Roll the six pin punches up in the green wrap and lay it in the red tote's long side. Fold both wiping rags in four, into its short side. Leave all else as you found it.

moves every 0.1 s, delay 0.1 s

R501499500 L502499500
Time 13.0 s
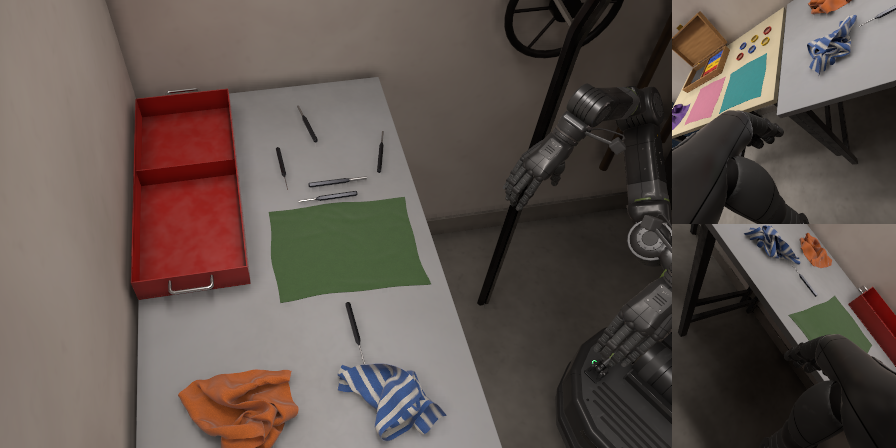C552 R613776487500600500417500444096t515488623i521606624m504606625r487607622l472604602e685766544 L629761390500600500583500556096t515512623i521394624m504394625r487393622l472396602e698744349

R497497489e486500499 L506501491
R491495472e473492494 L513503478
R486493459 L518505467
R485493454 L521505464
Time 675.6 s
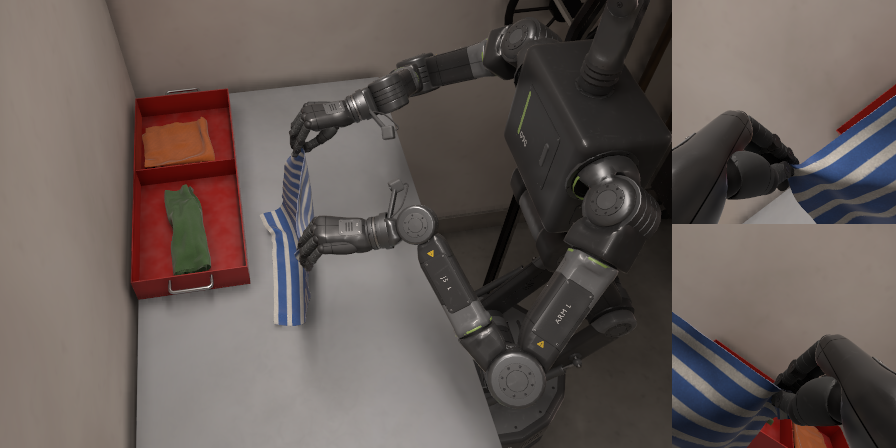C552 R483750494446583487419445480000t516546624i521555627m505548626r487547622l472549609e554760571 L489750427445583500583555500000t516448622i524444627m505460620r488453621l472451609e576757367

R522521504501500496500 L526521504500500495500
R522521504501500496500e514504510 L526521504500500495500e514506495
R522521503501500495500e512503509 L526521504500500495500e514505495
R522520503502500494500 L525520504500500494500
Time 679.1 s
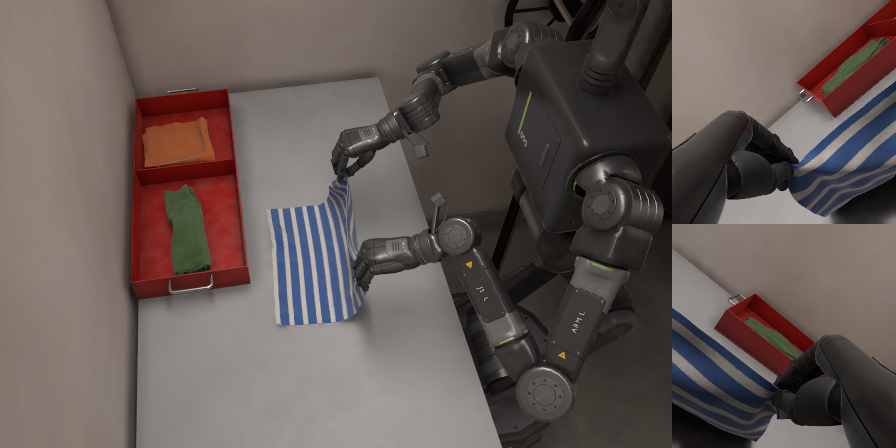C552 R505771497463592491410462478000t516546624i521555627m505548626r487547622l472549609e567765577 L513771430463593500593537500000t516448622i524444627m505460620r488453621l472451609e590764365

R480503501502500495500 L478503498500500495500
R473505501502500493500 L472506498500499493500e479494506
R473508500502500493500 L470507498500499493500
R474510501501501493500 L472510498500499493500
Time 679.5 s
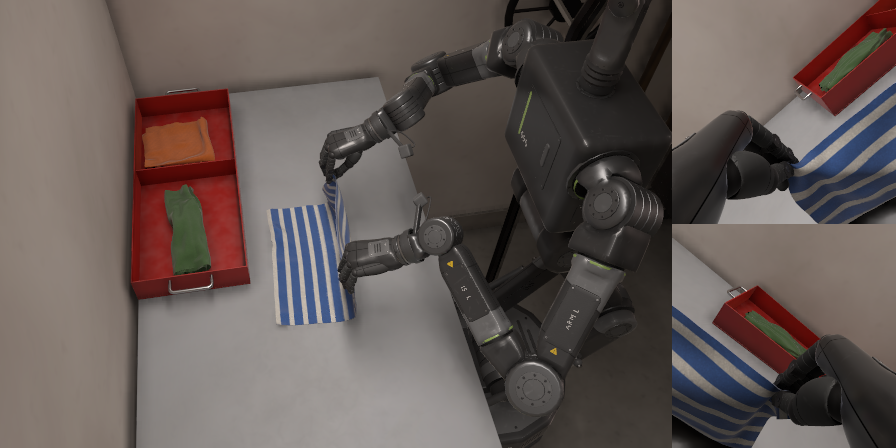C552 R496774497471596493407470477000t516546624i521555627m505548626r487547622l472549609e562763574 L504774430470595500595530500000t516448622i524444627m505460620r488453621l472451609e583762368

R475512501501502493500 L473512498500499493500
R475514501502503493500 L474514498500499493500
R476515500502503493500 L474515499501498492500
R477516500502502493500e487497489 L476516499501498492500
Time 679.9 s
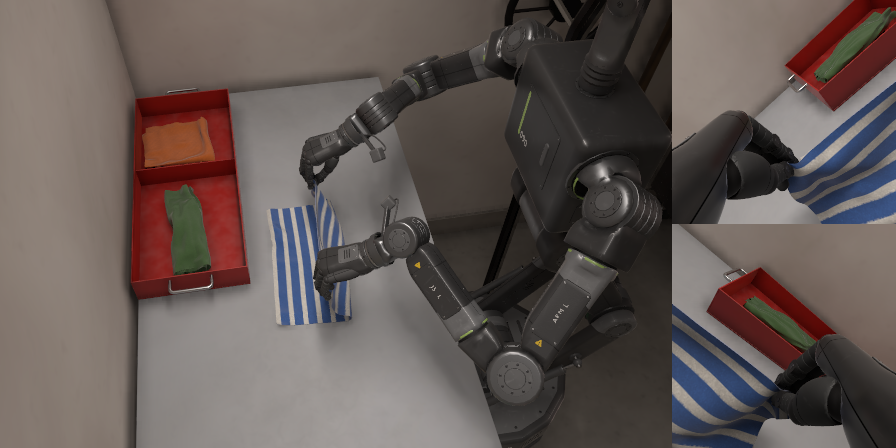C552 R485780498481598496404481480000t516546624i521555627m505548626r487547622l472549609e556763569 L493780429481598500598519502000t516448622i524444627m505460620r488453621l472451609e575762373

R478516500502502492500 L477516499500498492500
R480517500502502492500 L479516499500499492500
R482517500501502491500 L480517499500499492500
R483517500502502491500 L482518499501499491500
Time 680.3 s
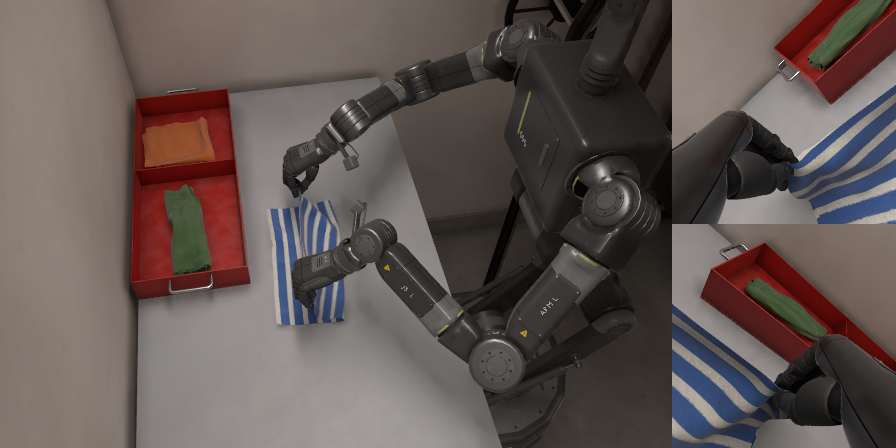C552 R477787498493600499402493482000t516546624i521556627m505548626r487547622l472549609e551762564 L484787429493600500600507504000t516448622i524444627m505460620r488453621l472451609e569761378

R484517500502502491500 L483518499501499491500
R485517499502501492500 L483517499500499491500
R485518500501501492500 L484517499500499492500
R487516500501501492500 L487515499500499493500
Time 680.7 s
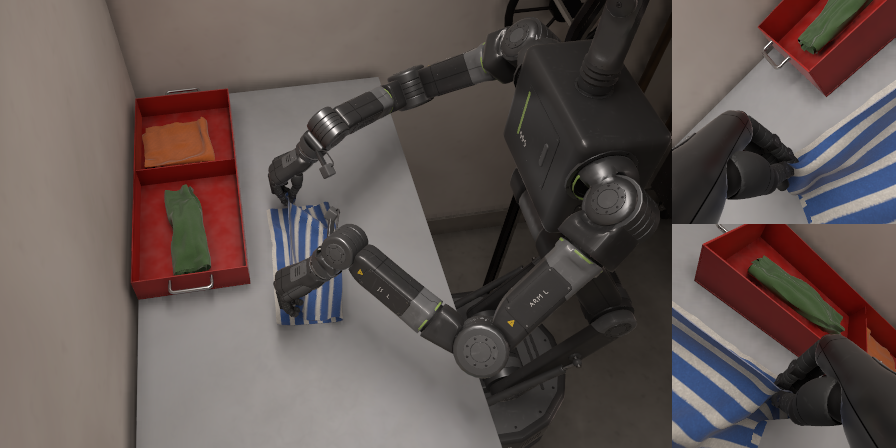C552 R471795498506600501401506484000t516546624i521556627m505548626r487547622l472549609e546761558 L477795429506600500600494505000t516448622i524444627m505460620r488453621l472451609e563759385

R490513500501501493500 L490513499501499494500
R492511499501501494500 L492511499501499494500
R492511499502501495500 L492512499500499494500
R492511500502501495500 L492512499500500494500
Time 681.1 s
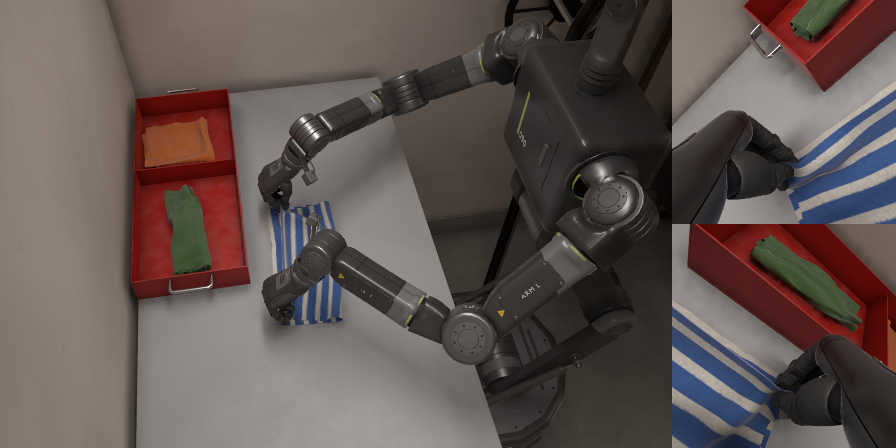C552 R467801499515599502402515486000t516546624i521556627m505548626r487547622l472549609e543759553 L473800429515599501599485506000t516448622i524444627m505460620r488453621l472451609e558757390

R492511500501501495500 L493511499500500494500
R495506500500501496500 L496506499
hold
L501499500
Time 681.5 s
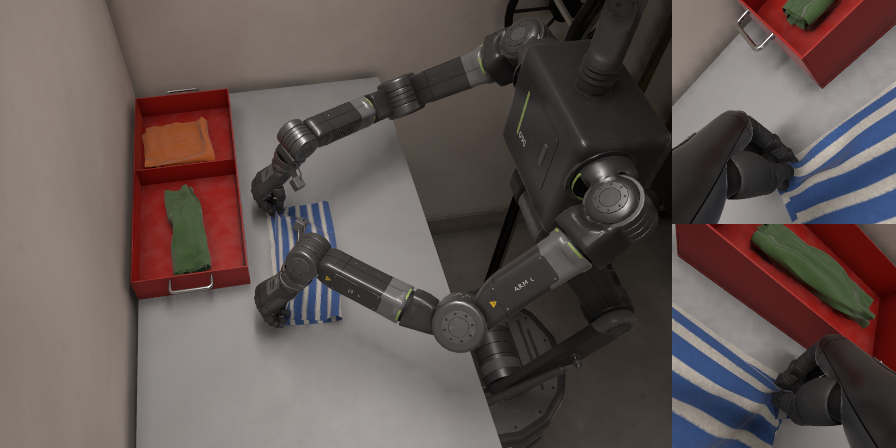C552 R465804499521598503403521487000t516546624i521556627m505548626r487547622l472549609e541758549 L471804429521598501598479506000t516448622i524444627m505460620r488453621l472451609e556756394

hold
hold
hold
hold
R500499500500500502500t505536478 L500499499500500501500t505468480i495525489
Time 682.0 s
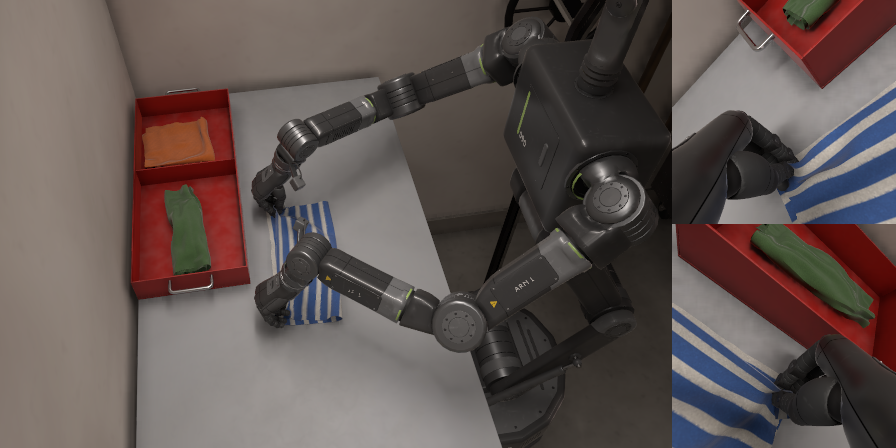C552 R465804499521598503403521487000t516546624i521556627m505548626r487547622l472549609e541758549 L471804429520598501598480506000t516448622i524444627m505460620r488453621l472451609e556756394

R500498499500500504500t503523487i498483492m500497496r500507501l498506501 L500498499500500503500t503482489i497516493m499494502r499493502l498494501
R500498500500500504500t500495498i500503498m499514499r499517501l498516501 L500498499500500504500t500511500i498498498m499477505r499483502l498485502
R499498500499500504500t500475501i500517499m499527502r500525500l499524501 L500498500500500505500t500527502i497483498m500471505r499472502l500474500
R499498500499500504500t500470502i501518500m500523501r500518500l501522499 L499498500500500505500t500534503m499471506r500481499l502479499
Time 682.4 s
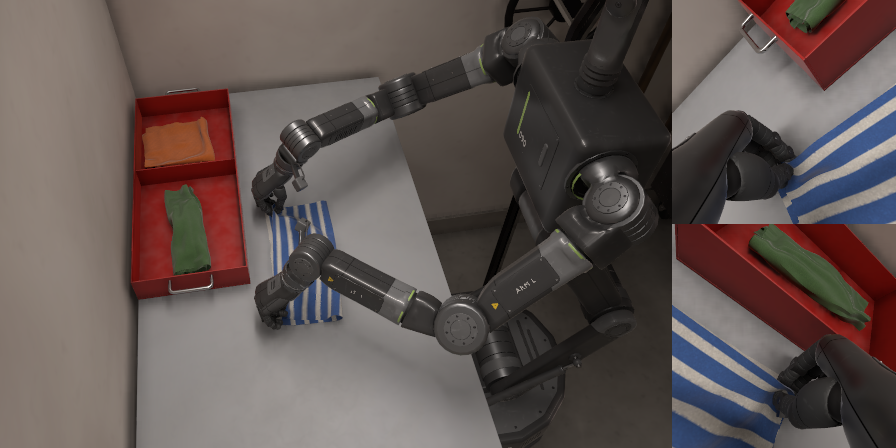C552 R464804499516599502402516487004t515541622i521560626m504560625r487562623l470563611e542759550 L471803429516599501599484506000t517452621i523439626m505450620r486437623l470436611e557757392

R499498499499500504500t500474501i500517499m500517499r501509499 L499498499500500504500t499538502i497481498m499480504r501491498
R499498499500500504500t500489500i500507499m500505498r501506499l502507499 L499498499499500504500t499516500i499492500m499489501r501495498l501494499
R499498500500500505500t500498500i500502499 L499498499499500504500t499504500i500498500m500494500
R499498500499500505500r500504500 L499499499500500504500t499497501e502500496
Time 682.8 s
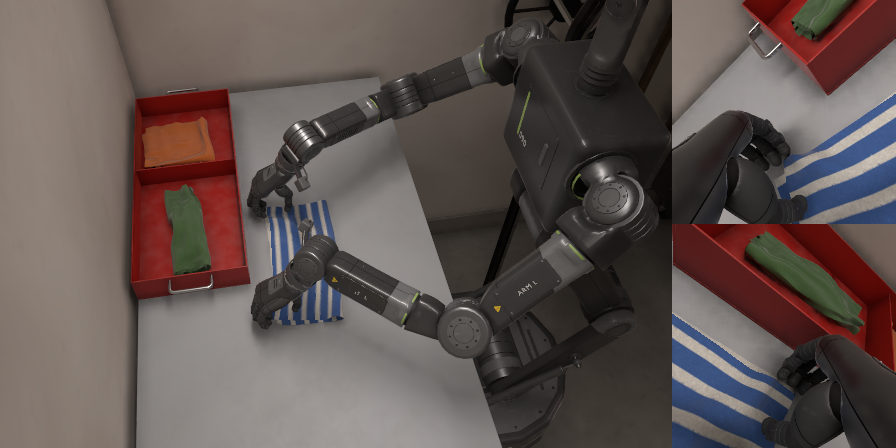C552 R463803498510600502401510487044t515517624i521576625m504576625r488574621l472578610e543760551 L469803429510600500599490506045t515485624i521423625m504426625r487425621l472423609e558758391

R499498500499500504500i500499500 L499498499500500504500
R499498499499500504500 L499498499500500504500
R500498499499500504500 L500498500500500504500
hold
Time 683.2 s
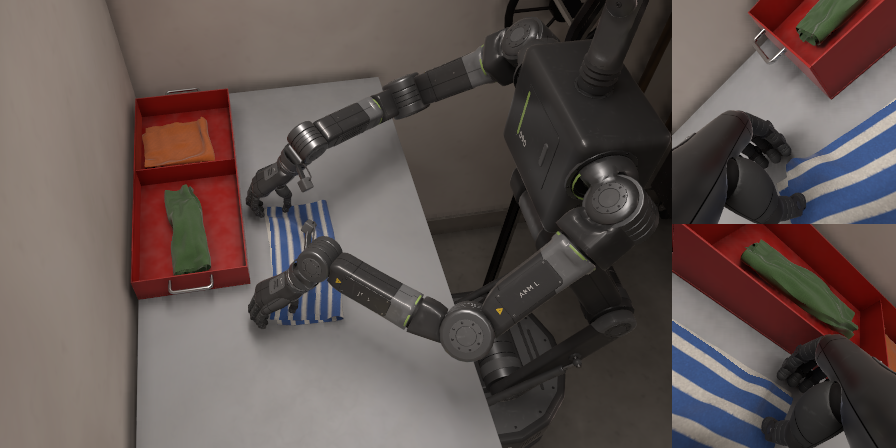C552 R462803498504600500401504486042t515518624i521575625m504576625r487576622l473578610e545761553 L469803428505600500600495506042t515482625i521425625m504425625r487424621l472422609e559758390

R500499500500500501500
R501499500
hold
hold
R501499500
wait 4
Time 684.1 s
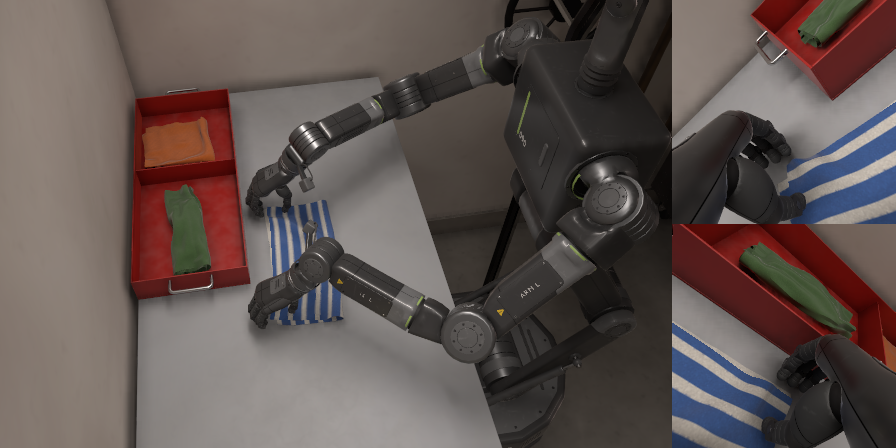C552 R462803498503600500401503486042t515518624i521575625m504576625r487576622l473578610e545761553 L468803428504600500600496506042t515482625i521425625m504425625r487424621l472422609e560758390

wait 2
R503487503498500500500 L503488502500501503500t500498499r500503500l500503500
R504476507496500500500 L504478505499502504500t501488498i500504500m500502500
R504471512495501501500 L506474508499502505500t500497500i500501500r500501500
R504473514493501500500e502492519 L506477513500502505500t500493499i500503500r500501500
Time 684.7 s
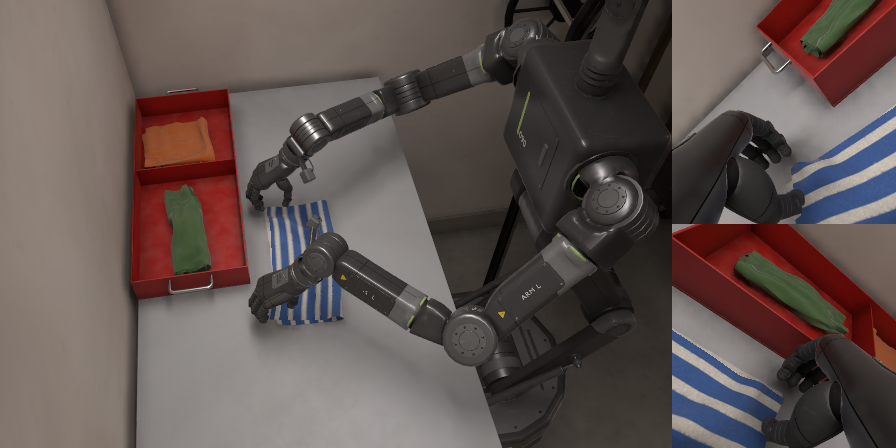C552 R463796500503600496401502487042t515518624i521575625m504576625r487576622l473578610e545760557 L469796430499600499600501504033t515475624i521427625m504426625r487426621l472425609e560758388

R503475517489502500500 L509481525500503505500t501482495i499510498m500506498
R502476520485502500500 L513485537500504504500t500503500i500501500m500501500
R502479523482502500500 L515488546500505503500
R502478526481502501500 L516490548500505503500e494503518
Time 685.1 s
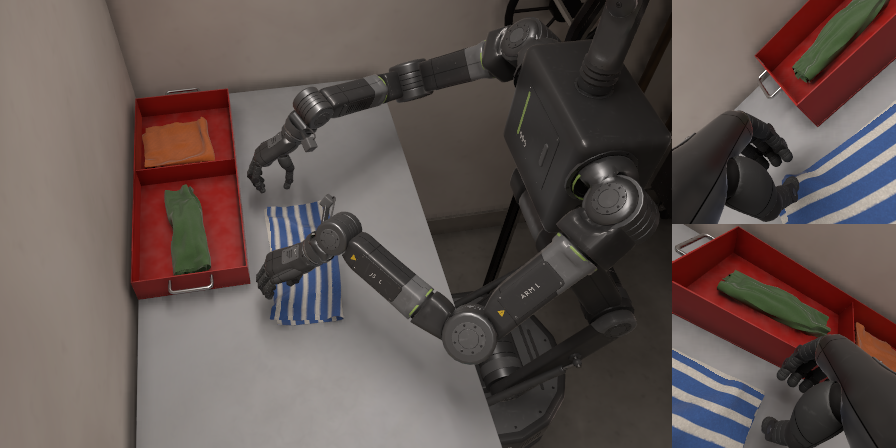C552 R464787508502597477401499489042t515518624i521575625m504576625r487576622l473578610e550759566 L474790443493600500600507499029t515473623i521430625m504428625r487427621l472425609e560760391

R502479526482502501500 L516490549500505503500
R502479525482502501500 L516490548500505503500
R502479524482502500500 L517491549500505503500
R503480523482502500500 L516493547500504503500
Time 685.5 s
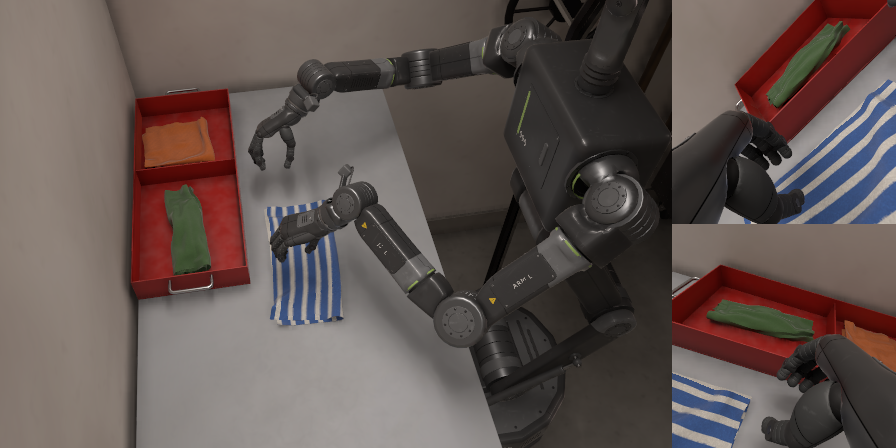C552 R464778517499588453400495493042t515518624i521575625m504576625r487576622l473578610e557758576 L480787463489599500599511493035t515478624i521428625m504428625r487427621l472425609e558761400

R503482520482503501500 L515496544500504502500
R503485516482503501500 L513500539501503501500
R503488512482502500500 L512504536500503499500e496500523
R503489511481502500500 L512507535500503499500
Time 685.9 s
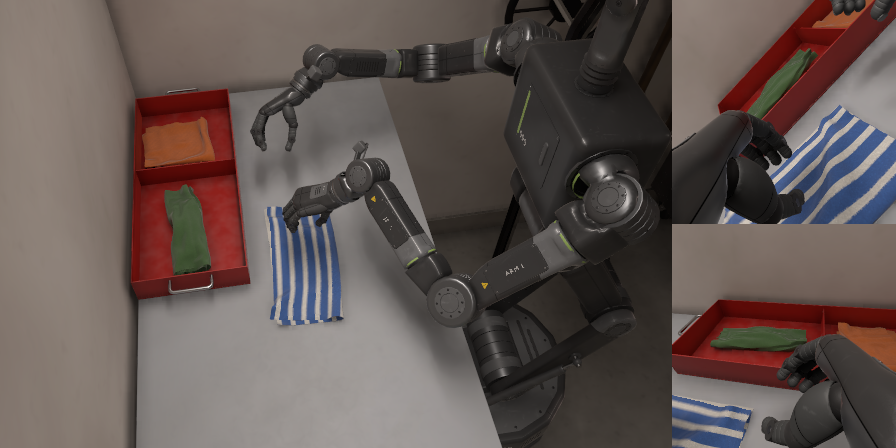C552 R465772524496574432400493498042t515518624i521575625m504576625r487576622l473578610e563759580 L486787480487599501598513488035t515478624i521428625m504428625r487427621l472425609e557762411

R504490511481502501500 L511508534500503498500e495497523
R504490510482502501500 L511509534e491491519
R504491509482502501500 L511508532500502498500e487484516
R503491507482502500500 L511509531500503498500e486482515
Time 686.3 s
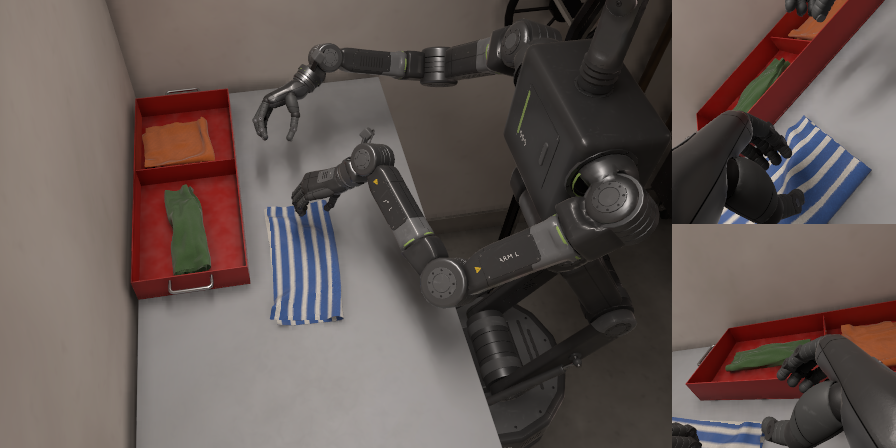C552 R466767528493554416400491502042t515518624i521575625m504576625r487576622l473578610e569763580 L490791494490599501598510485035t515478624i521428625m504428625r487427621l472425609e554759419

R503491507484502500500 L508511523e489485512
R504491507487502501500 L506514516e492489508
R504492506489502501500 L504517508e495492505
R504494504490501500500 L503518505e496494503
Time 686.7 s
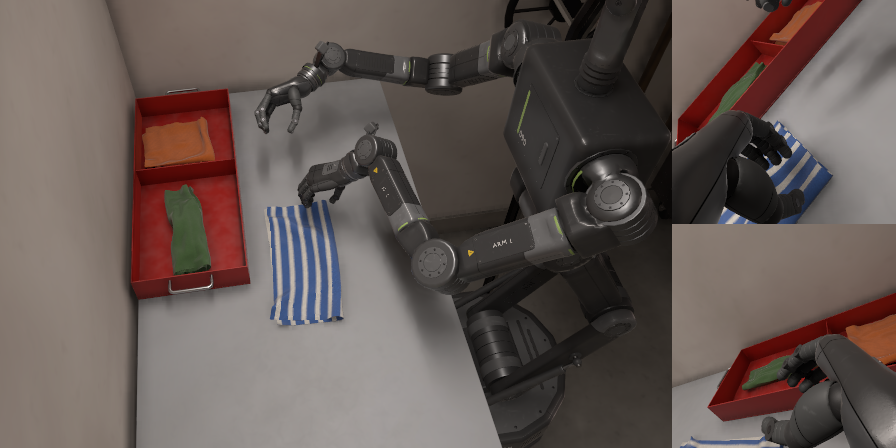C552 R467764530490536407401491507042t515518624i521575625m504576625r487576622l473578610e572767578 L493797502491600501598509483035t515478624i521428625m504428625r487427621l472425609e550754422

R503496501494500500500 L501511501e497496501
Le499499501
hold
hold
hold
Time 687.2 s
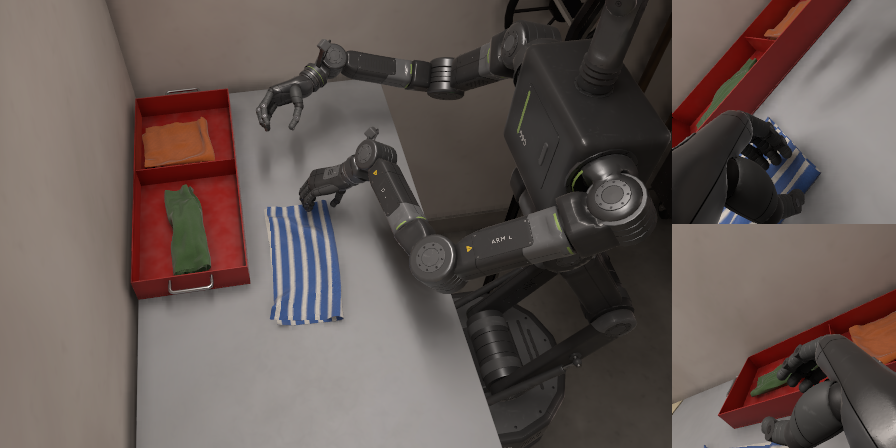C552 R467763531490531405401492508042t515518624i521575625m504576625r487576622l473578610e573768577 L493800502491600501598509483035t515478624i521428625m504428625r487427621l472425609e550753422

hold
hold
R501498499
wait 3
L502501499t500496500i500504500m500504500r500504500l501505500
L502503500500499500500e498496502
L502504500500498500500m500504500r500504500l500504500e496494503
L502503500t500497500i500501500m500501500e496494503
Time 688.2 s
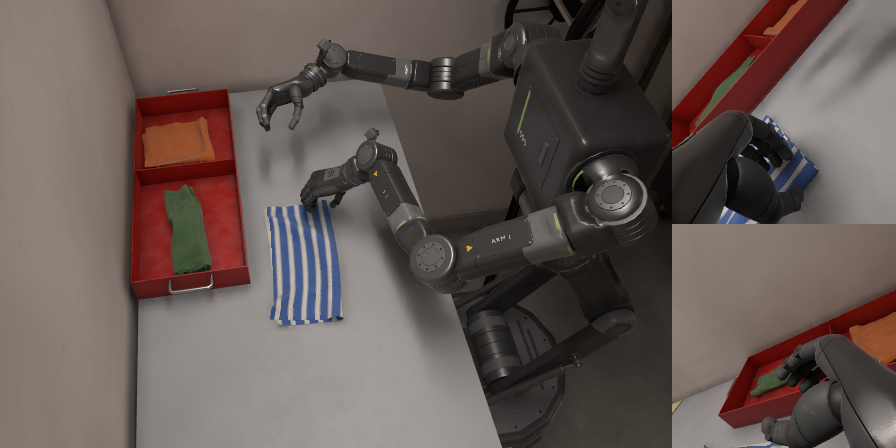C552 R467763531490531405401491508042t515518624i521575625m504576625r487576622l473578610e573768577 L493801503491600501598509484028t515475624i521432625m504431625r487431621l473429609e549752422

L502504500500498500500t501484496i500507498m500504499e499498503
L502504500t500499500i500500501m500501500r500501500
L502504500t501488497i500507499m500504499
L502504499t499508502i500497501m500499501
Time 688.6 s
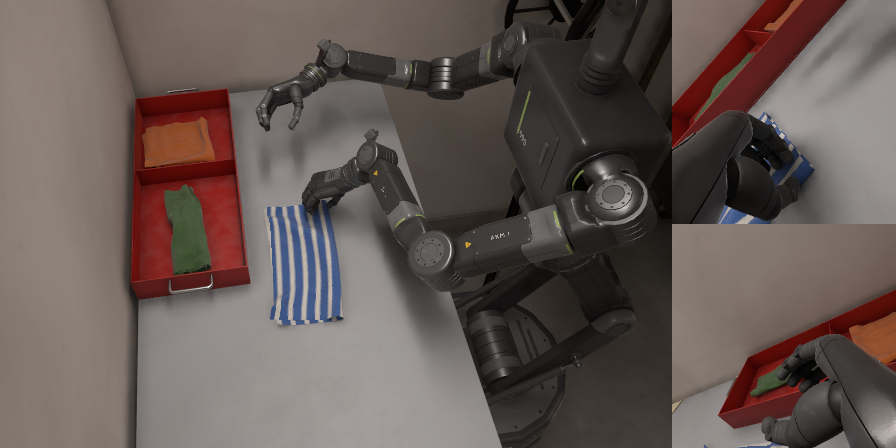C552 R467763531490531405401491508042t515518624i521575625m504576625r487576622l473578610e573768577 L493804503491600501599509486018t516467623i521434625m504434625r488432621l472430609e549752423

L501503499
L501503499i500496501
L501503500
L501503500500500499500
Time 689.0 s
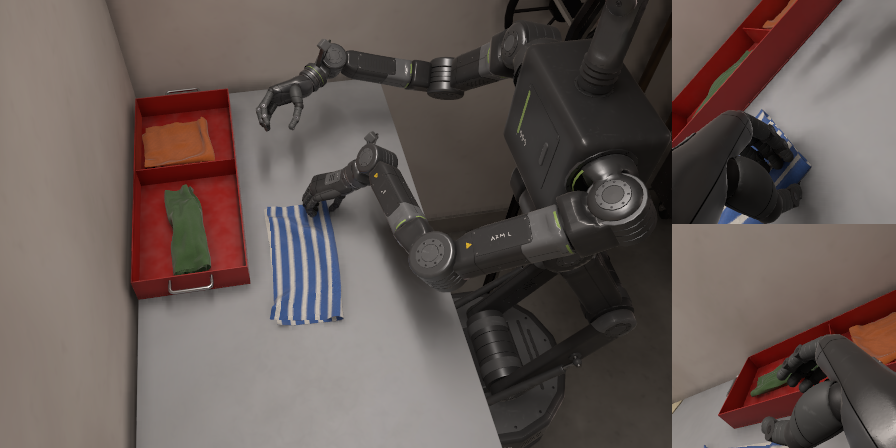C552 R467763531490531405401492508042t515518624i521575625m504576625r487576622l473578610e573768577 L493805503491600501599509486025t515473624i521433625m504433625r488432621l472430609e549753423

hold
hold
Lt501501501
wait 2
Lt501495500i500505500m500505500r500504500l500505500
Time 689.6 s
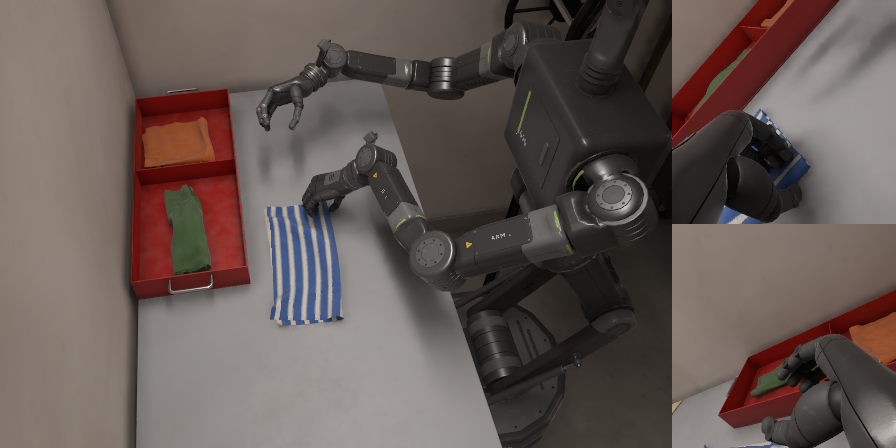C552 R468763531490531405401491508042t515518624i521575625m504576625r487576622l473578610e573768577 L493805503492600501599508486025t514473624i521433625m504433625r488432621l472430609e549753424

L500502499
L499502499t501495500i500506500m500506500r500504500l500505500
L498502499t501494500i500506500m500506500r500504500l500505500
L498501499t501494500i500506500m500505500r500504500l500505500
